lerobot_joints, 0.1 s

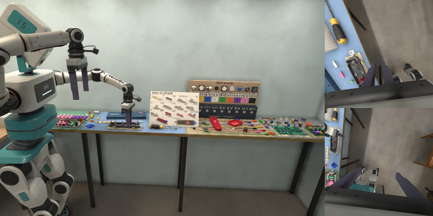R joints 152 29 -124 88 -39 98 -134, 405 -174 425, 0 0 -100, 0 -100 0, 128. L joints 93 27 -104 67 98 -80 24, 576 189 89, 0 0 -100, -27 -96 0, 22. Torso joints 382. Base. Camera 762 -1125 712, 3 93 -35, 100 -3 2
{"right_j1.pos": 152.3, "right_j2.pos": 29.0, "right_j3.pos": -123.5, "right_j4.pos": 87.6, "right_j5.pos": -39.0, "right_j6.pos": 97.6, "right_j7.pos": -134.3, "right_grip.pos": 100, "left_j1.pos": 93.3, "left_j2.pos": 26.8, "left_j3.pos": -103.7, "left_j4.pos": 67.3, "left_j5.pos": 97.8, "left_j6.pos": -79.8, "left_j7.pos": 24.0, "left_grip.pos": 17, "t1.pos": 381.6, "forward.pos": 0.0, "left.pos": 0.0, "turn_left.pos": 0.0}

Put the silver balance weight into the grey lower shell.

{"right_j1.pos": 152.3, "right_j2.pos": 28.7, "right_j3.pos": -123.5, "right_j4.pos": 87.5, "right_j5.pos": -38.9, "right_j6.pos": 97.6, "right_j7.pos": -134.2, "right_grip.pos": 100, "left_j1.pos": 93.3, "left_j2.pos": 27.1, "left_j3.pos": -103.7, "left_j4.pos": 67.4, "left_j5.pos": 97.7, "left_j6.pos": -79.7, "left_j7.pos": 23.9, "left_grip.pos": 17, "t1.pos": 381.6, "forward.pos": 0.0, "left.pos": 0.0, "turn_left.pos": -3.0}
